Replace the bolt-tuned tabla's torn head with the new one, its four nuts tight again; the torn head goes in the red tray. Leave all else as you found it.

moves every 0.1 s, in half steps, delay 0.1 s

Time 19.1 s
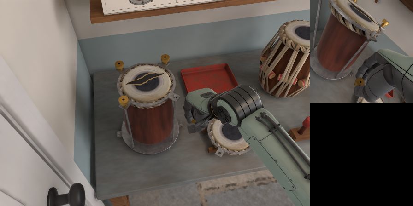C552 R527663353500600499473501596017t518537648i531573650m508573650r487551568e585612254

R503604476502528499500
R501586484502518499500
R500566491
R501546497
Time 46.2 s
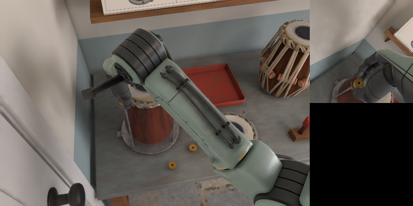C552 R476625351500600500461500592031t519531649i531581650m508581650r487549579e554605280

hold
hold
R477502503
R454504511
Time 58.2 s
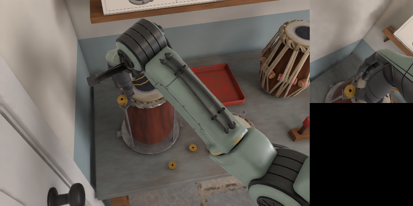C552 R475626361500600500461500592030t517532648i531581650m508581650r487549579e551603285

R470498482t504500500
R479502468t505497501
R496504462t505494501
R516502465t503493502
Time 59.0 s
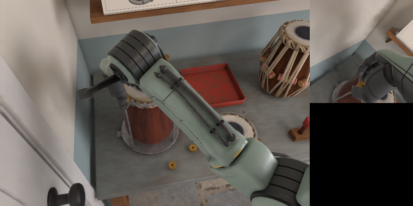C552 R474626353500600500461500592033t523529649i531581650m508581650r487549579e553605280

R497498490t498502500
R497500495
Rt500502499
hold
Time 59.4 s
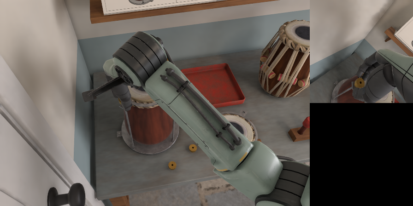C552 R475625351500600500461500592032t519530649i531581650m508581650r487549579e554606279

hold
hold
Rt500501500i500498500m500499500
Rt500504500i500495500m500496500
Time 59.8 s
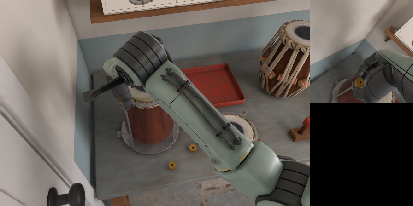C552 R475625351500600500461500592031t519531648i531581650m508581650r487549579e554606279

Ri500495500
Rt500504500i500495500m500496500
Rt500504500i500495500m500496500
Rt500499500i500494500m500496500
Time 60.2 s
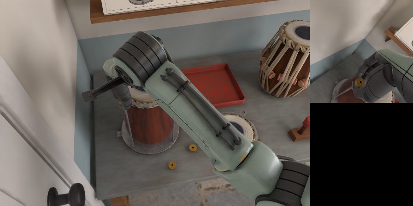C552 R475625351500600500461500592023t519534649i531576650m508577650r487549579e554606279

Ri500499500m500496500
Rt501505499i499497499m500499500
Rt501514497i499495498m500497498r500500497
Rt502519495i499492497m500495497
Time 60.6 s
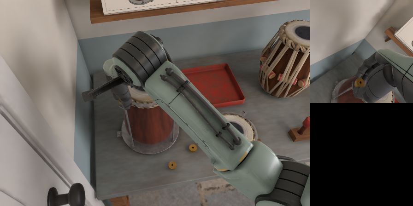C552 R475625351500600500461500592022t519533649i531573651m508574650r487549579e554606279

R502500499500494500500t501514497i499493498m500495498r500500496
R500498500500468500500r500500497
R500498500500442500500m500494498r500500497
R501500502500430500500t502514496i498492497r500500497
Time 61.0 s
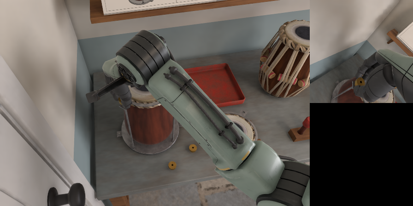C552 R475625351500600500451500587018t519537648i531573650m508575650r487549575e555606280

R501498502498428501500t502516495i498491497m500493497r500501497
R501498502498434501500t503518495i498490497m499492497r500501497
R501494502501458502500r500501497
R501486502r500501497
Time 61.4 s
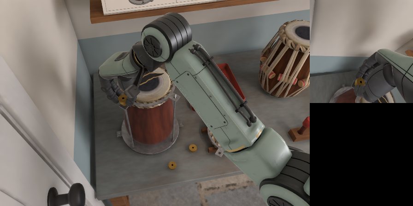C552 R475625351501600500414501551018t519537648i531573650m508574650r487550571e557605284

R500478500
R499474498
R503468492i498489496r500501499
R509466479497502499500
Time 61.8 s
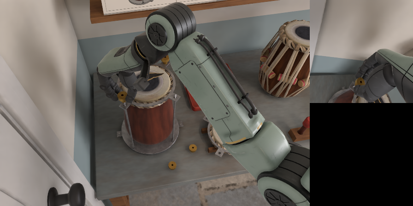C552 R475621351500600501411500545017t520537648i531573650m507574650r487551568e556605286

R521480449499506498500
R531506421500508500500
R531548421500510500500
R524584438500512500500
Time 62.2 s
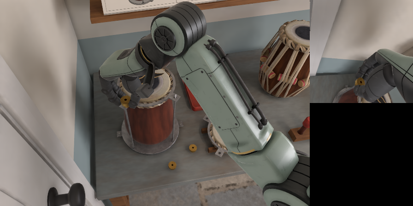C552 R479618340500600500413500549017t519537649i531573650m507574650r487551568e560607280

R517606459500512500500
R510614477498512501500
R507618483498512501500
R506618486500512500500
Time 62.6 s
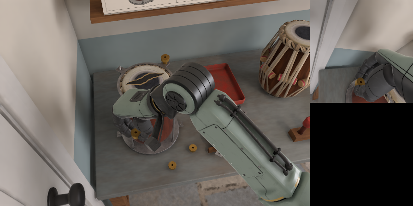C552 R484639330500600500418500557017t519537649i531573650m507574650r487551568e574611266

R505616488502512499500
R505616488500510500500
R503616489501510502500
R504610491501510502500
